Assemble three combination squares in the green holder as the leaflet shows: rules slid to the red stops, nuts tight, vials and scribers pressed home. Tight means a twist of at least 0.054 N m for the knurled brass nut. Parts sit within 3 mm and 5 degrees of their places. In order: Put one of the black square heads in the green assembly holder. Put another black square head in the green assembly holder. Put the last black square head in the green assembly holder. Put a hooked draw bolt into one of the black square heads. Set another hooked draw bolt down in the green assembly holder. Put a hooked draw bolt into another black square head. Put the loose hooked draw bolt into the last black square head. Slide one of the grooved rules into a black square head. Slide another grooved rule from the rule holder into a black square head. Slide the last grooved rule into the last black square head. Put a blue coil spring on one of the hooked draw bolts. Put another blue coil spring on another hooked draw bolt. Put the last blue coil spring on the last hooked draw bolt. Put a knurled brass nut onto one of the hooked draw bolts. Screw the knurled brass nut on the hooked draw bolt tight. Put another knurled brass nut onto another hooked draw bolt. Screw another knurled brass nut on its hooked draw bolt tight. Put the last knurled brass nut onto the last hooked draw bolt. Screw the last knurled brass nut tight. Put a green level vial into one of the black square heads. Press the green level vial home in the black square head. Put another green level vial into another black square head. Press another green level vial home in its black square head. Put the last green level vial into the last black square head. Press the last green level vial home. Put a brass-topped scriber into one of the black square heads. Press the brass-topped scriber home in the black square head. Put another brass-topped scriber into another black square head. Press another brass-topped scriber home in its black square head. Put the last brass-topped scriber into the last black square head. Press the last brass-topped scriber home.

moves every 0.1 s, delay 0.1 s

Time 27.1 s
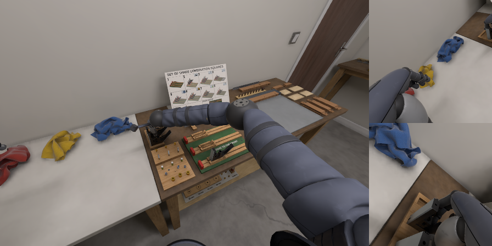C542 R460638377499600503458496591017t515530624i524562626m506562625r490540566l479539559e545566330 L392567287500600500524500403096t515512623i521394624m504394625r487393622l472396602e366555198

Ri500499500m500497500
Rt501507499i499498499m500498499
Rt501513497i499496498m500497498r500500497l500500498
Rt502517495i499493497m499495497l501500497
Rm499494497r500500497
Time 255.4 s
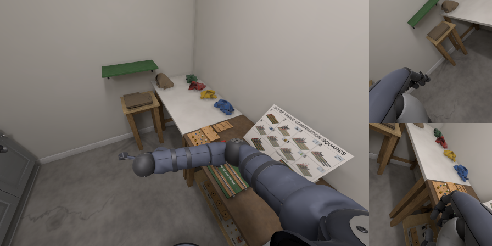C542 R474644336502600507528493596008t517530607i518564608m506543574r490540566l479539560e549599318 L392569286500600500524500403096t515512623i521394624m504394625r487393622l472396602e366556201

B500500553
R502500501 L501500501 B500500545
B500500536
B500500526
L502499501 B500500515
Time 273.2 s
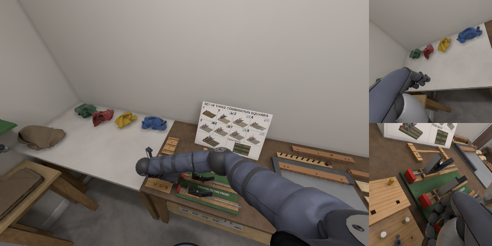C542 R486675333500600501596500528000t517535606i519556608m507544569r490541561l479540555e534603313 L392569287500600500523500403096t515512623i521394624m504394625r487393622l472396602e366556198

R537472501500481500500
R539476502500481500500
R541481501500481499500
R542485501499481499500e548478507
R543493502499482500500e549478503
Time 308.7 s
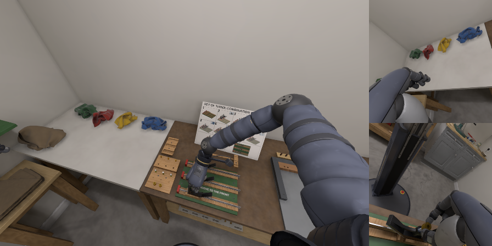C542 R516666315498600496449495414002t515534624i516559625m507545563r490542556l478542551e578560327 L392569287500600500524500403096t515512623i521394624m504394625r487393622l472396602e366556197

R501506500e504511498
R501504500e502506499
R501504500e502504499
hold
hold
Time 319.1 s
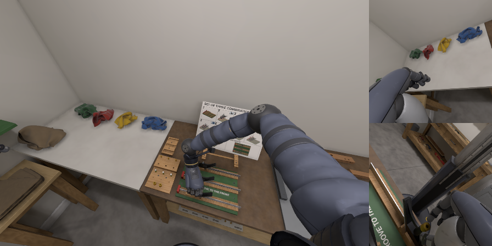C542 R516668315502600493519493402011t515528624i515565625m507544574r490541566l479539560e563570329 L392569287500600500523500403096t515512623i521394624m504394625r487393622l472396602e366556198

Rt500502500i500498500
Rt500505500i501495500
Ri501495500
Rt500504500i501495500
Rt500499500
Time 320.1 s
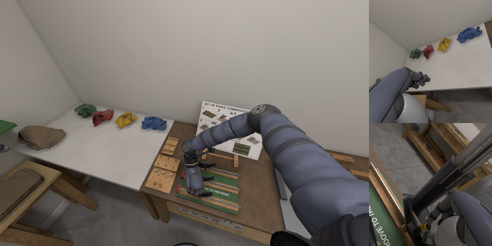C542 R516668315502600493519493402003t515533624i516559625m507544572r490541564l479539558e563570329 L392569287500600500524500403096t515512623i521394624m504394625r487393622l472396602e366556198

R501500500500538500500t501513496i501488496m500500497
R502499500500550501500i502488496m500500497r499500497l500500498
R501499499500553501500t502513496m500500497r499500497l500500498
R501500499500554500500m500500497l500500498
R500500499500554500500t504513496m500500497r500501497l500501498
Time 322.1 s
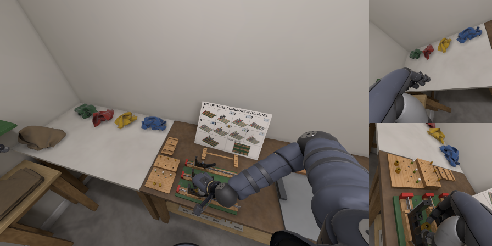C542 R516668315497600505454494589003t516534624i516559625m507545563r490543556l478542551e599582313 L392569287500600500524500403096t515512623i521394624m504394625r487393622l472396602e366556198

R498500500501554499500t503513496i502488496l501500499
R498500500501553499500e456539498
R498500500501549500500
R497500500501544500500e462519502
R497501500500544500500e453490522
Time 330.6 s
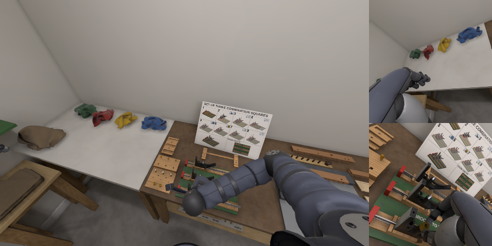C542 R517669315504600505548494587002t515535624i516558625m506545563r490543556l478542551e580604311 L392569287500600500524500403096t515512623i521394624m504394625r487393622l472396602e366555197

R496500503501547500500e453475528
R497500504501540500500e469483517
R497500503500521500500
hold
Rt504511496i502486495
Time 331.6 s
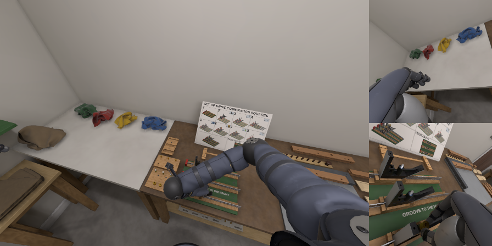C542 R517668315507600502589493544001t516536623i516559625m506545563r490543556l478542551e563598319 L392569287500600500523500403096t515512623i521394624m504394625r487393622l472396602e366555198

Rt500498500i500501500
R498500502t500497500i500502499
Rt501497500i500503499
hold
Rt500499500
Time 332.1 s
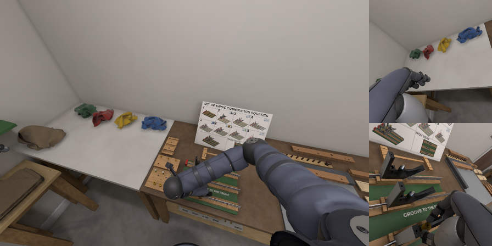C542 R516668315506600502589493544007t516532623i516562625m506545563r490543556l478542551e563598319 L392569287500600500524500403096t515512623i521394624m504394625r487393622l472396602e366555197

Ri500501500m500500502r500499502l500499501
R501499499500487500500t499499501m500497504r500500504l501497503
R501498499500465500500t499498501i500501501m500500505r500499504l500499504e504482509
R501498500500451500500m500498506r500497504l500499503
R500498500500447500500m500500507r500498504l500501504
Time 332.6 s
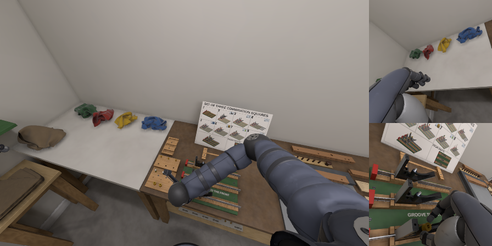C542 R516668315505600505569493572009t516530624i516565625m506543567r490542560l478540554e564595321 L392569287500600500523500403096t515512623i521394624m504394625r487393622l472396602e366555197

R501498499500446501500m500500506r500499505l501499505e529476505
R501498499499446501500r500500504e549485494
R501498499500447501500r500500502e564491483
R501498500500447501500m500500501r500500501e569489475
R501498500500446501500e566485470
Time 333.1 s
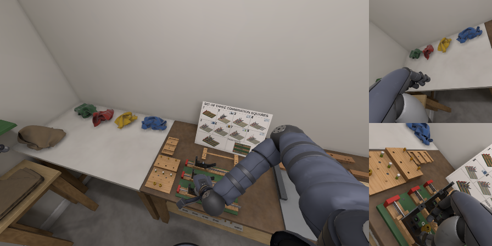C542 R516667315499600506476494597009t516529624i516564626m507543573r490540565l479539559e584584321 L392569287500600500523500403096t515512623i521394624m504394625r487393622l472396602e366555197

R501498501500446501500e553480473
R500498502500447501500
R499499502500447502500
R499500502499446502500
R499500503499447501500
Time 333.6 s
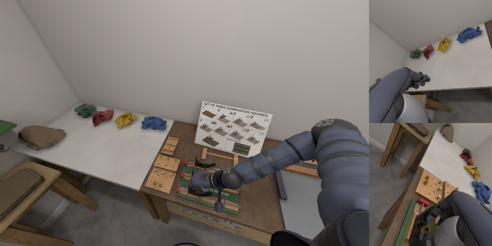C542 R516667314494600503405493531009t516529624i516564626m507543574r490540566l479539559e604571313 L392569287500600500524500403096t515512623i521394624m504394625r487393622l472396602e366555198

R499500504500449501500e456467529 Le500499500
R500501503499450500500e461484521 Le499499500
R500502501499450499500t499499500e469502514 Le499500500
R500502501500449499500e476515509
R500502502500448499500t499500500e476525507
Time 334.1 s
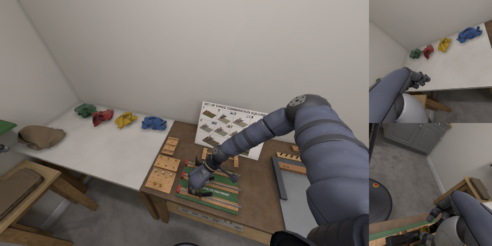C542 R516667314494600496421493439010t516528625i516564626m507543574r490540566l479539559e586559325 L392569287500600500524500403096t515512623i521394624m504394625r487393622l472396602e366555197

R499503502500447499500e472529506
R498503502499447500500e466526506
R498502501499447500500e458518507
R497501500500457500500
R497500500500478500500
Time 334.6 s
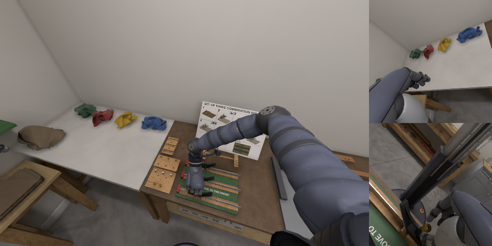C542 R517668315500600493508493401010t515529624i516564626m507543574r490540566l479539559e570571328 L392569287500600500524500403096t515512623i521394624m504394625r487393622l472396602e366555197

hold
hold
R500500499500500500500
Rt500505500i500494500
hold
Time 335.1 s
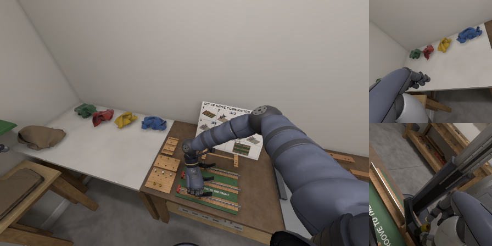C542 R516668315501600493519493402010t515529624i516564626m507543574r490540566l479539559e564571329 L392569287500600500523500403096t515512623i521394624m504394625r487393622l472396602e366555197

R499500500t500505500i500493500
Ri501493500
Rt500505498i501494498
Rt501511497i502489496m500500497r500500497l500501498
Rt502516495i503486494l501500497
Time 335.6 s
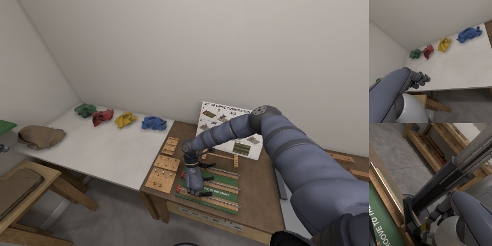C542 R516668315501600493519493402004t515532625i516558626m507543574r490540566l479539559e564571329 L392569287500600500523500403096t515512623i521394624m504394625r487393622l472396602e366555197

Rm500500497r500500497l501500497
R500500500500510500500t502516495i502485494m500500497r500500497l501501498
R500500500500531500500m500500497r500500497l501500498
R501500500500548500500m500500497l500500498
R502499500500554500500m500500497r500500497l500500498
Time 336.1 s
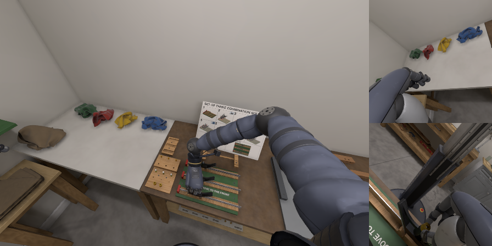C542 R516668315500600493489493401002t515533624i516557626m507543569r490540561l479540555e570572328 L392569287500600500523500403096t515512623i521394624m504394625r487393622l472396602e367555197

R501500500500554500500
R500500499500553500500m500500497r500501497l500501498
R500500499501552500500
R500500499501550500500
R500500499500545500500t504516495m500501498r500501499l500501499
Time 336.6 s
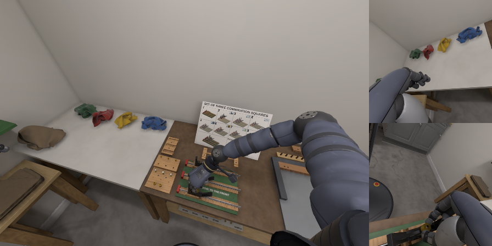C542 R516669315495600497410494456002t514533624i516557625m507544565r490541557l479541552e594569320 L392569287500600500524500403096t515512623i521394624m504394625r487393622l472396602e366555197

R499499499500532501500
R499499499500521501500e490485507
R499499500501517501500m500501499r499501499l500501499e499496501
R500500500501516500500e503502498
R500500500500516499500e504505497 Le499501501
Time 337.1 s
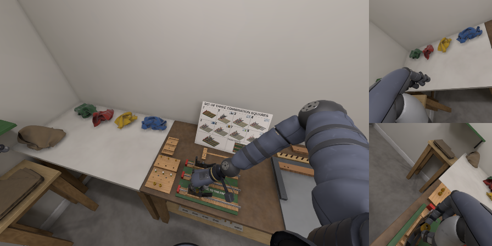C542 R516668315493600500400493506003t514533624i516557625m507545563r490542556l478542551e594561321 L392569287500600500523500403096t515512623i521394624m504394625r487393622l472396602e366555197

R500500500500515500500
R499500499500524500500e513516491
R498499500501539500500e521535481
R499500499501550500500
R501500499500553500500t504516495i502487496r500501500
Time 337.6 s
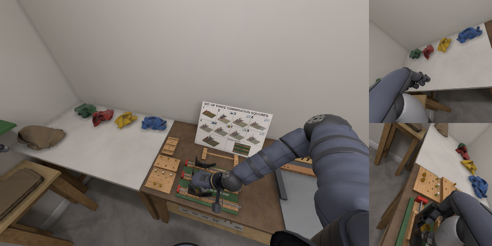C542 R516668315495600503417494555003t514533625i516557625m507545563r490542556l478542551e600569316 L392569287500600500523500403096t515512623i521394624m504394625r487393622l472396602e366556197

R499500500500554500500
R498500500501554500500e469547499
R498500500501554500500
R498500500501554499500e457542498
R498500499501551499500e458536497
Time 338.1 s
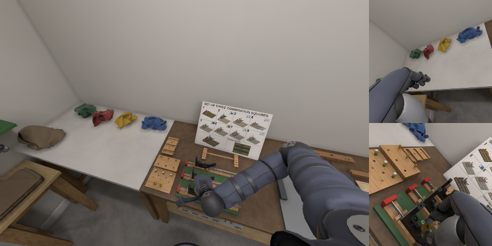C542 R517669315500600506502494600003t514533624i516558626m507545563r490543556l478542551e591594312 L392569287500600500524500403096t515512623i521394624m504394625r487393622l472396602e366556198

R498500500501546500500e465530493
R497501500500542500500e462508508
R497501500500544500500e453482526
R498500502501547500500e456476526
R498500503501536500500t504515495i503485494e474486513
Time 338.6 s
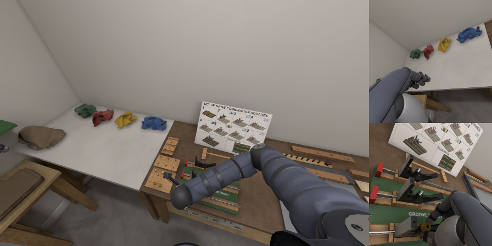C542 R516669315505600504577493564003t515534624i516558626m507545563r490543556l478542551e569602316 L392569287500600500524500403096t515512623i521394624m504394625r487393622l472396602e366556198

R498500502500517500500
hold
hold
hold
hold
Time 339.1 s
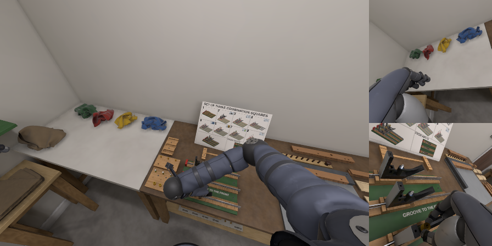C542 R516669315507600503590493544003t515534624i517558626m507545563r490543556l478542551e562599319 L392569287500600500524500403096t515512623i521394624m504394625r487393622l472396602e366556198

R498500501
R498500501
R498500501
hold
hold
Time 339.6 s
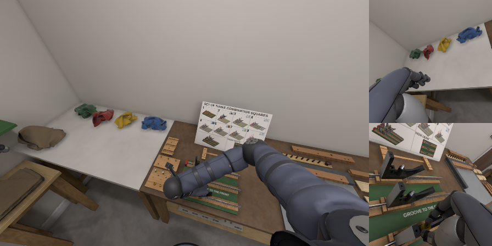C542 R516669315507600503590493544003t515534624i517558626m507545563r490543556l478542551e562599319 L392569287500600500524500403096t515512623i521394624m504394625r487393622l472396602e366556198

Rt505514496
Rt502507498i500493498
R498500501t500499500i500501500
Rt500498500i500501500
Rt500497500i500502500
Rt500496500i500502499
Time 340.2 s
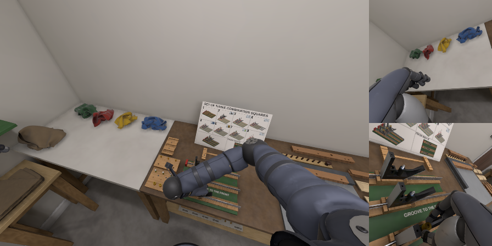C542 R516669315507600503590493544005t515533624i516561626m507545563r490543556l478542551e562599319 L392569287500600500524500403096t515512623i521394624m504394625r487393622l472396602e366556198

Rt500496500i499505499m500499503r500499502l500499502
Rr500497504
Ri499502500m500499507r500498506l501498505
R501499500500487500500m500499504r500500504l501497504
R501498500500467500500r500500503l501498505e504481510
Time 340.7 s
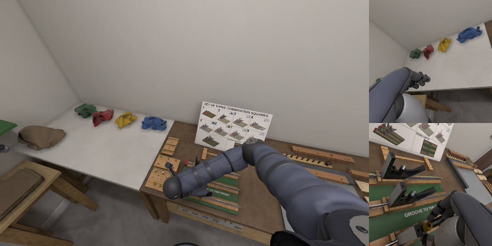C542 R516669315506600503589493546011t514529624i515566626m507544568r490540561l478540554e562599319 L392569287500600500524500403096t515512623i521394624m504394625r487393622l472396602e366556198

R501498500500454500500m499500502r500500502l500499504
R500498499500450500500r500500502
R501498499500449500500m500500502r500500502e527481504
R501498500499450500500m500500502r500500502e542486497
R501498500499450501500m500500502e555489488
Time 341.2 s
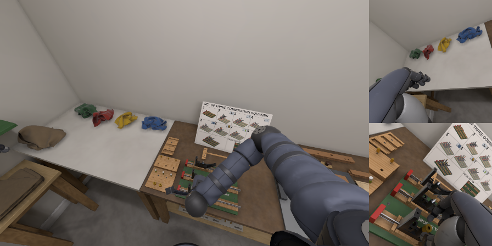C542 R516668315502600506521493597011t514529624i515566626m506543571r490541564l478539559e570587324 L392569287500600500524500403096t515512623i521394624m504394625r487393622l472396602e366556198

R501497500500450501500m500500502e555481487
R501498500501450501500m500500502l501500500
R500499501500450501500m500500502e531461496
R500500501499449501500
R499501502499449501500e512464500
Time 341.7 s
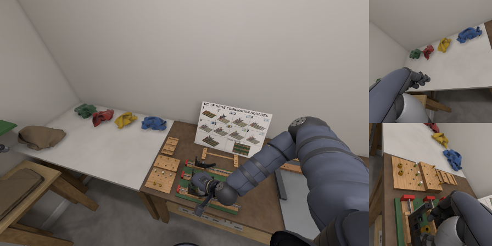C542 R515667315496600505433494574011t514529624i515565626m506543574r490541565l479539559e593574319 L392569287500600500524500403096t515512623i521394624m504394625r487393622l472396602e366556198

R500502501499450501500
R500502501499450501500
R500502502499450500500
R499501502500450500500
R498501502500450500500e485509507
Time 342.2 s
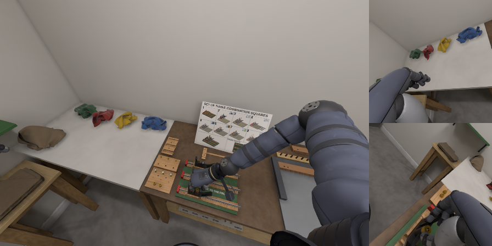C542 R516668315493600500401493488010t514529624i515565626m506543574r490541565l479539559e594561321 L392569287500600500524500403096t515512623i521394624m504394625r487393622l472396602e366556198

R498502501499450500500e486520505
R501502501499464499500e488522503
R501501501499484500500
hold
R500499499
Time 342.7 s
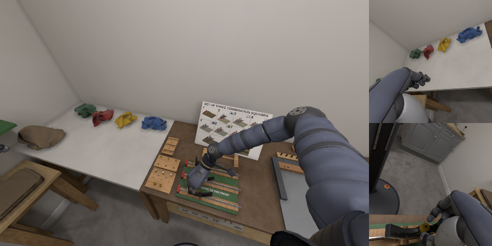C542 R516669315495600495426493433011t514528624i515565626m506543574r490541565l479539559e589568323 L392569287500600500523500403096t515512623i521394624m504394625r487393622l472396602e366556197

Ri500499500
Rt500504500i500495500
hold
Rt501504500i501494500
Rt501499500i501494500
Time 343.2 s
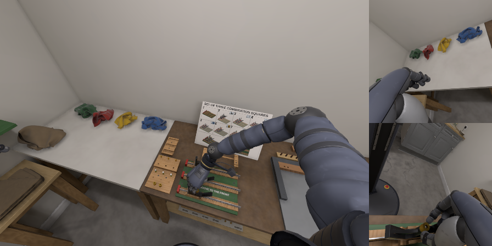C542 R516669315495600495426493433006t514531624i515561626m506543574r490541565l479539559e589568323 L392569287500600500524500403096t515512623i521394624m504394625r487393622l472396602e366556197

Ri501494500
Rt500503499i500497499
Rt501509498i501495498m500500498r500500499l500500498
Rm500500497r500500497
R500501500500512500500i501495498m500500497l501500497e512502494
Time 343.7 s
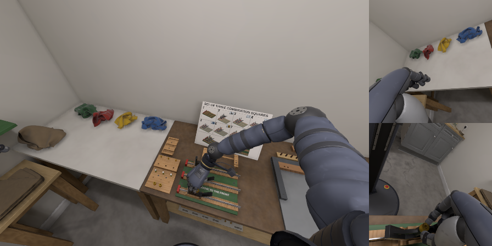C542 R516668315495600495426493433004t515532624i516557626m506543573r490541565l479539559e589568323 L392569287500600500524500403096t515512623i521394624m504394625r487393622l472396602e366556198

R500500499500532499500m500500497r500500497
R501500498500545499500t501508498i501494498m500500497r500500497l501501497
R499499498500548501500t501509498i501492498m500500497
R499499499500541501500t501508498i500494498m500500497r500500497l500500498e497485503
R500500500501530500500t502509498i501492498m500500497l500500498
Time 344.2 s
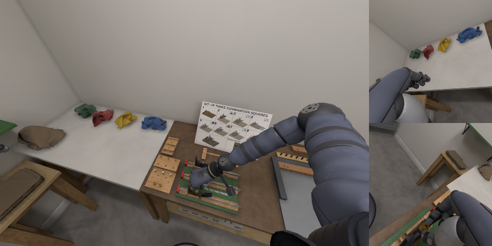C542 R515668315492600499401492493003t514532624i516557626m506544568r490541560l479540555e594563321 L392569287500600500524500403096t515512623i521394624m504394625r487393622l472396602e366556198

R501501501501522499500t502511497i501492497m500500497r500501497e501502499
R500500500500519500500t503513496i502490496m500500497l500501498e506507496
R500500500500519500500t503514496i502489496m500500497e508512494
R499500499500527500500t503516495i502489495m500501498r500501498l500501499e516523488
R498500499501539500500l500501499e522543478
